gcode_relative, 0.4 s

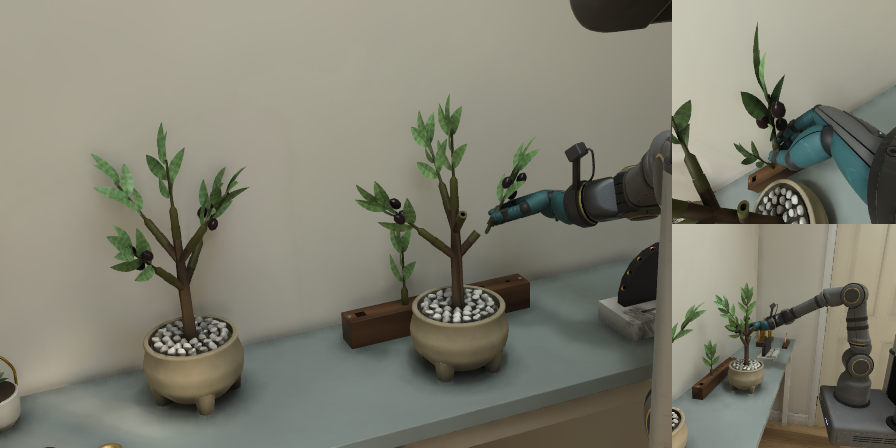R 528 -57 201, 46 85 -24, 81 -52 -27, 5, tips 13 29 105, 18 46 106, 4 48 106. Base. Camera -599 711 728, 85 -38 -36, -44 -90 -7

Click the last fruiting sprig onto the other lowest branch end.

G91 G1 X-26.9 Y7.7 Z23.5 A11.4 B3.0 C-5.2 S0.0
M100 (thumb) -0.1 -0.3 -0.1
